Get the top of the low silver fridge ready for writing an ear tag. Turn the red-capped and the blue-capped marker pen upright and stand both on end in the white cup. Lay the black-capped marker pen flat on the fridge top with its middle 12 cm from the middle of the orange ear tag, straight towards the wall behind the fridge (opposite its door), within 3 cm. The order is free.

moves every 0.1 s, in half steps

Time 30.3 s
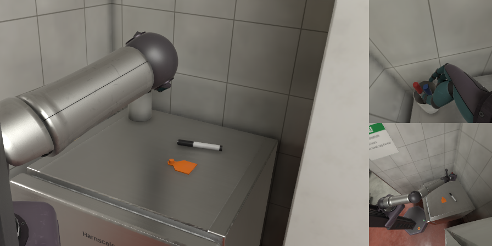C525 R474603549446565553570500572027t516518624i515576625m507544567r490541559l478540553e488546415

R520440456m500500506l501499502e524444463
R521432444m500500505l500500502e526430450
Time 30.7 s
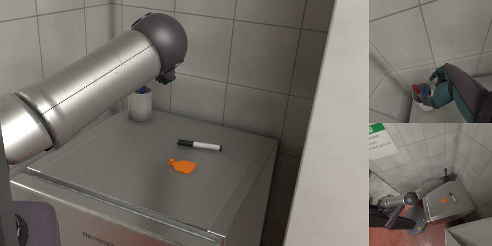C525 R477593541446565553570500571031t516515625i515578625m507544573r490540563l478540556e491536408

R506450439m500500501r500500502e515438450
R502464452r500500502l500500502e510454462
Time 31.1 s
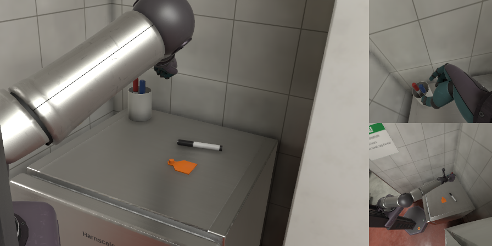C525 R478587533446565553570500571031t516515625i515578625m506544574r490540566l478539559e493527401

Rl501500501e502498496
hold
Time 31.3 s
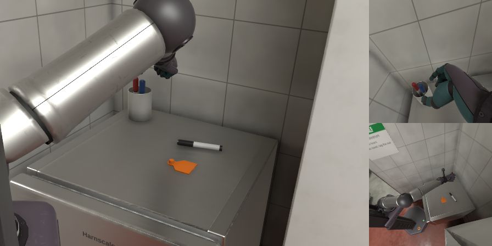C525 R479586533446565553570500572031t516515625i515578625m506544574r490540566l478539559e493526401

hold
hold
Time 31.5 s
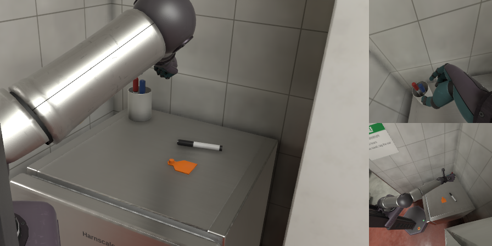C525 R479586533446565553570500572031t516515625i515578625m506544574r490540566l479539560e493526401

hold
hold
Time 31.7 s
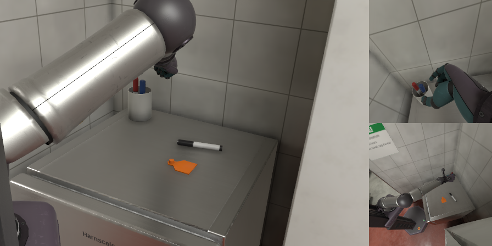C525 R478586533446565553570500572031t516515625i515578625m506544574r490540566l479539560e493526401

hold
hold
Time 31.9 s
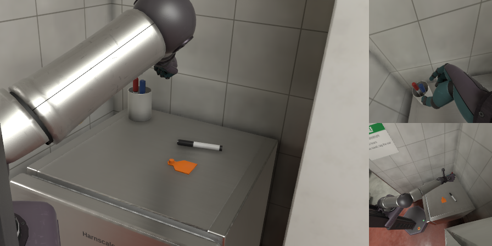C525 R478586533446565553570500572031t516515625i515578625m506544574r490540566l479539560e493526401

hold
hold
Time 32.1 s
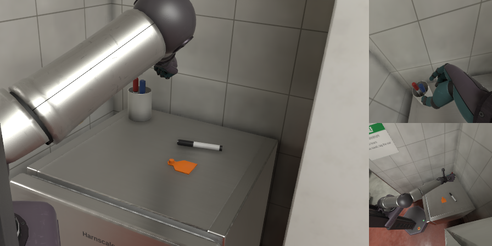C525 R478586533446565553570500572031t516515625i515578625m506544574r490540566l479539560e493526401

hold
hold
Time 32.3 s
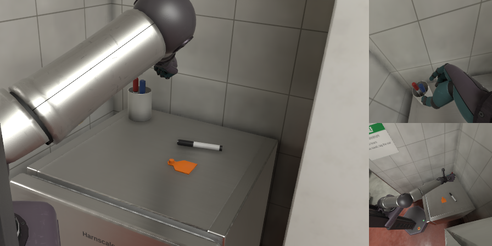C525 R478586533446565553570500572031t516515625i515578625m506544574r490540566l479539560e493526401

hold
hold
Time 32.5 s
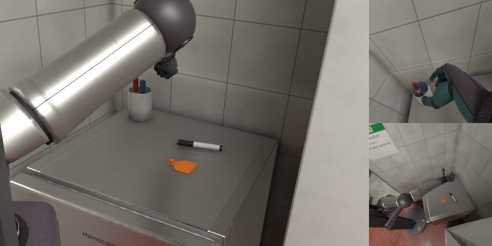C525 R478586533446565553570500572031t516515625i515578625m506544574r490540566l479539560e493526401

done
